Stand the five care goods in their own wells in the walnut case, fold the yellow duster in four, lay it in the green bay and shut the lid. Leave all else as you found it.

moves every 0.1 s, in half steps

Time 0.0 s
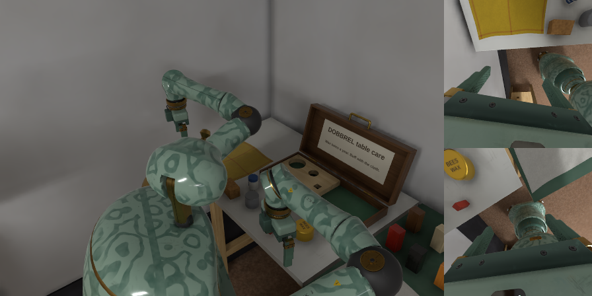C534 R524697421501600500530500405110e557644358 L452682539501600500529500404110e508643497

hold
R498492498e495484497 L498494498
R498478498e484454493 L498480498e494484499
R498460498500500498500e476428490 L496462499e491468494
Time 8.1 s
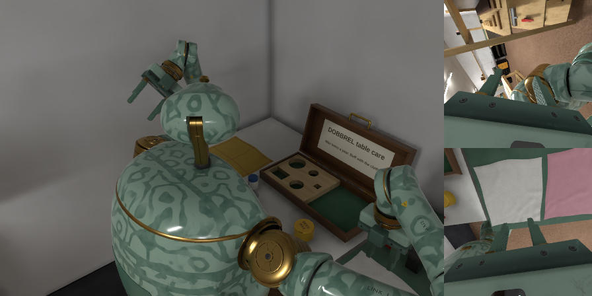C534 R577681394501600501564500423040e579639323 L436623486440542432555584504064e473671533

L644486489502434593500e380558519
L655524503507434598500e372546513
L657568517510436604500e367534505
L642594523507448598500e377514504
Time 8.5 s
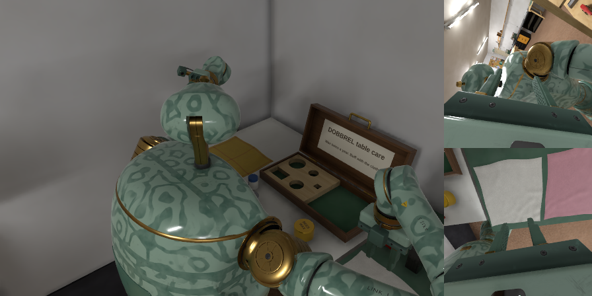C534 R577681394501600501564500423040e579639323 L467626486459509409482597518064e448681536

L608564515489470563500e422492506
L584518505468484524500e467480508
L582494502458486505500e490468512
L590498506458478505500e490468512
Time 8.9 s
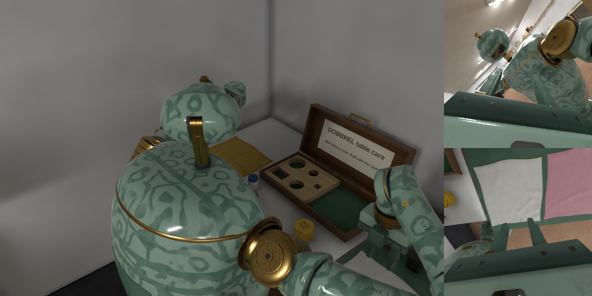C534 R577681394501600501564500423040e579639323 L488634488474482405452588497064e438678538

L596510513459468509500e488470510
L602524525462458515500e483472509
L608542534469450518500e481472507
L610564546475442521500e479474506
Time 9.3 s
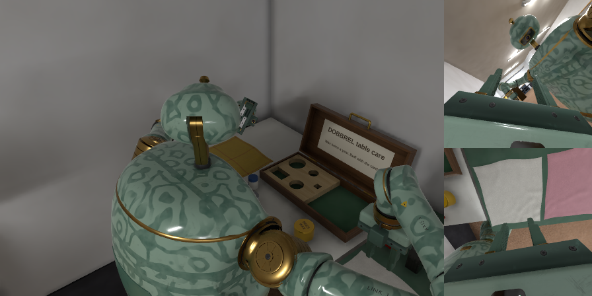C534 R577681394501600501564500423040e579639323 L508639493501456410450578461064e436673539

L606586558482436526500e474474505
L596610574491432530500e474474505
L582628587498428535500e472472503
L570600585499434539500e472464505
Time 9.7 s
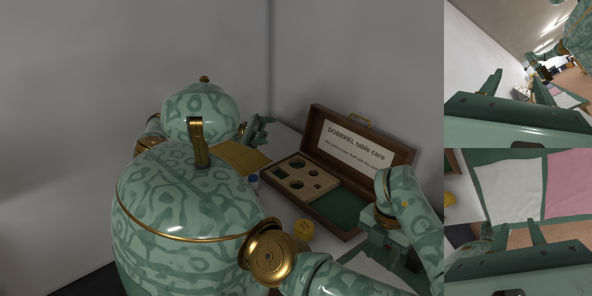C534 R577681394501600501564500423040e579639323 L529661507549454426461565434064e432668540

L564536572489444543500e477450506
L562488562479454544500e479442506
L554480553472458550500e478440504
L544486531467466555500e478442502
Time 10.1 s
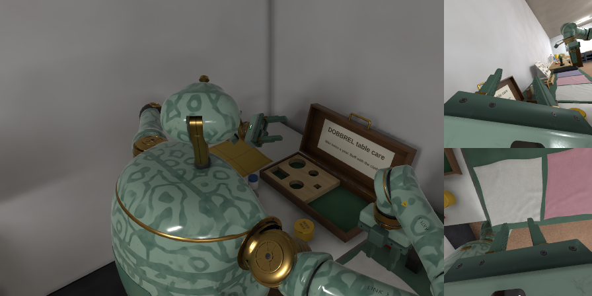C534 R577681394501600501564500423040e579639323 L541664521583468453469544416064e428657541

L530488497465476555500e475448498
L520500486481478552500e479456496
L512522498510476545500e485466497
L504540511532478543500e485480497
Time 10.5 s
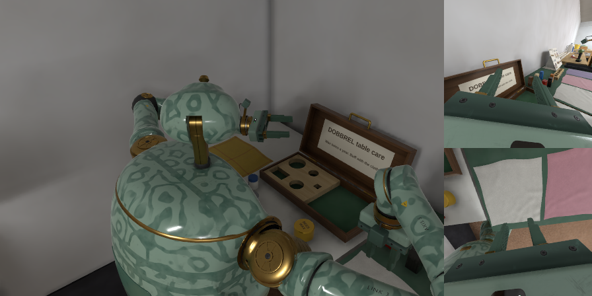C534 R577681394501600501564500423040e579639323 L546665521596495473474523406064e424648541

L494548509540486544500
L477548496540496544500e483488495
L463554484539506546500e489484496
L453552474537514546500e487486496
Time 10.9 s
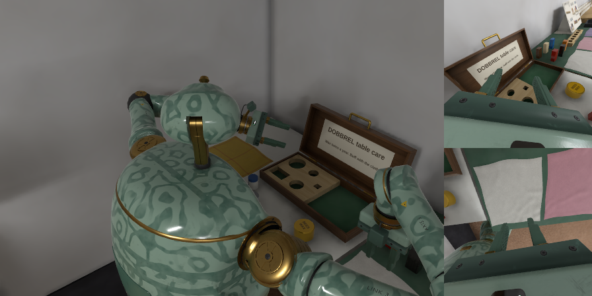C534 R577681394501600501564500423040e579639323 L542675521593531481469541414064e420646540

L443550465533524547500e489490496
L434542459532530545500
L425536454530538541500
L418532452527544538500
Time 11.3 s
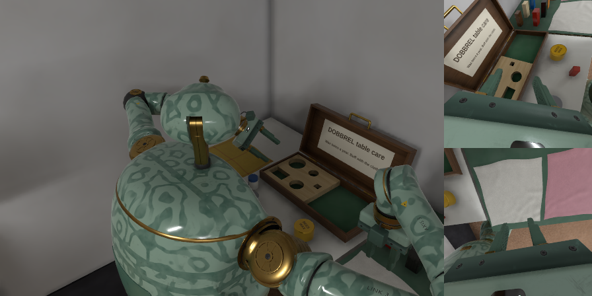C534 R577681394501600501564500423040e579639323 L529685513574563476440545433064e417644539

L414526452525548536500
L410518453522552535500
L409512455520554531500
L407506460517556527500
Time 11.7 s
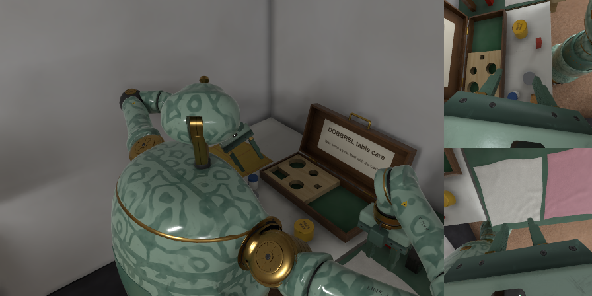C534 R577681394501600501564500423040e579639323 L511689504546582467413535467064e415643538

L411502465514556524500
L429504486511538527500
L458510516513506530500
L480512536515482530500e524494510
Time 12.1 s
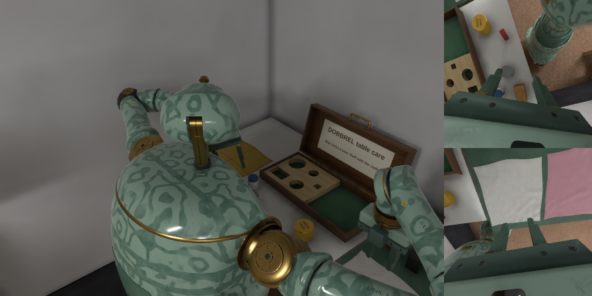C534 R577681394501600501564500423040e579639323 L496691501521592466402520493064e414641538

Re502504500 L491512542517474527500e526498510
L494508544518472523500e524496508
L495504541520474519500e521496504
L494504536519476517500e519498507
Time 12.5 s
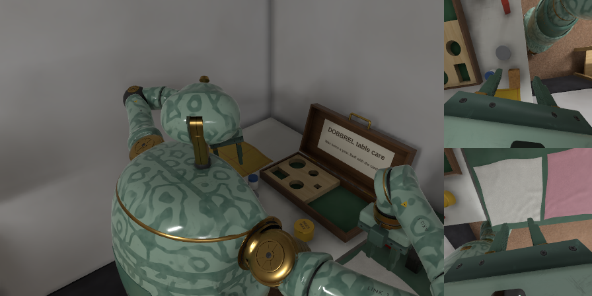C534 R577681394501600501564500423040e579639323 L494693510510598481403505476064e419641539

L496502533517478513500e519496505
L497500531516480511500e515498503
L499498527514484510500e515500505
Re498494498 L498498523512486508500e513500504
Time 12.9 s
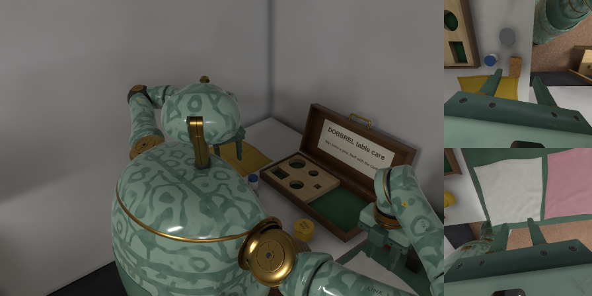C534 R577681394501600501564500423040e579640323 L494693516503600493407500462064e422640540

L500500520511488506500
L499498516509490503500
L498500511507492503500
L499498506504494501500
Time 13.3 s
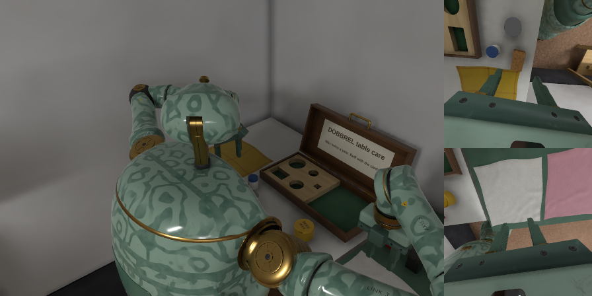C534 R577681394501600501564500423040e579639323 L493693519501600499411500455064e424640540

hold
hold
hold
hold
L498520500
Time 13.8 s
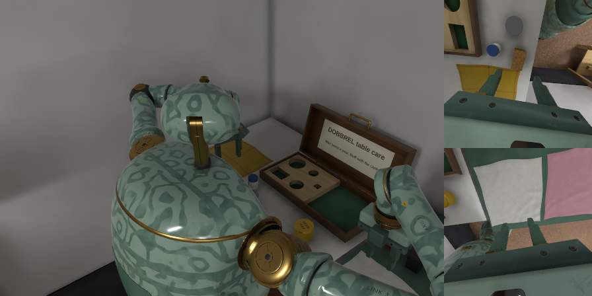C534 R577681394501600501564500423040e579639323 L493693520500600500411500454064e424640541

L498544500
L496570499500498502500
L496580499
L497572496
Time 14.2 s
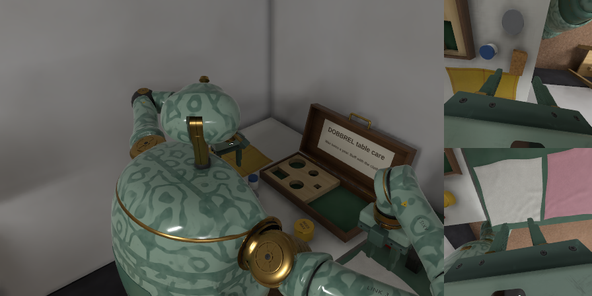C534 R577681394501600501564500423040e579639323 L493706520499600500412499453064e424645541

L497554496
L498530498
hold
hold
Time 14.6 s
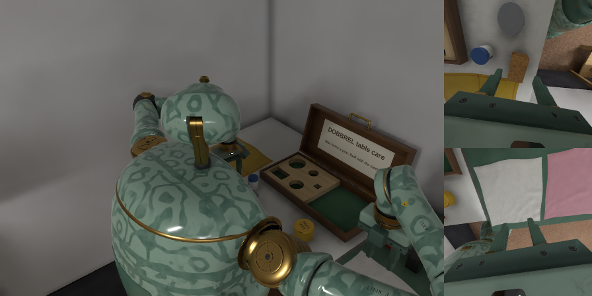C534 R577681394501600501564500423040e579639323 L493713520499600500412499453064e425648541

hold
hold
L500524500
L500550500
L500560498
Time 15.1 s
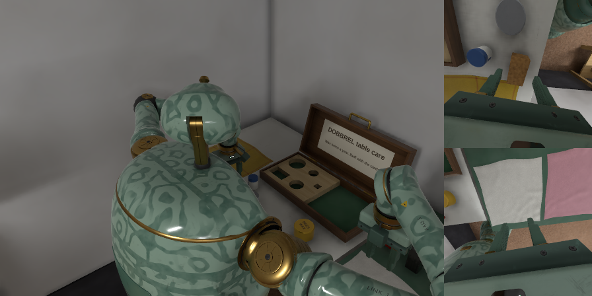C534 R577681394501600501564500423040e579639323 L493718520499600500412499453064e425650541

L500552500
L498530498
L498510498
hold
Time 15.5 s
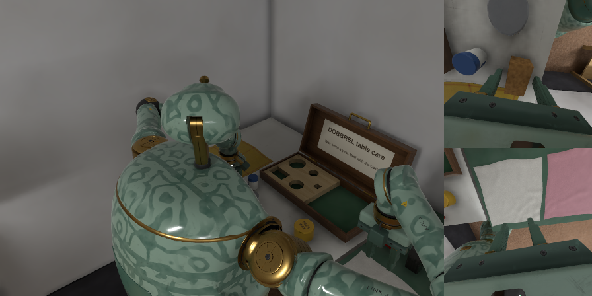C534 R577681394501600501564500423040e579639323 L493725520499600500412499453064e426654542

L500500500500498498460
L500500500500500500460
L500498500500500500460
L500500500500500500490
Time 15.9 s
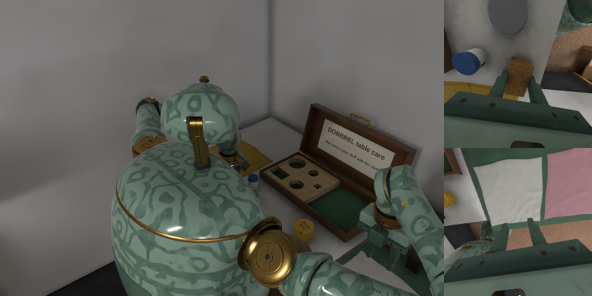C534 R577681394501600501564500423040e579639323 L493725520500600500412500453041e426654542

L500500500500500500490
L500498500500500500490
hold
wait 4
L498472500
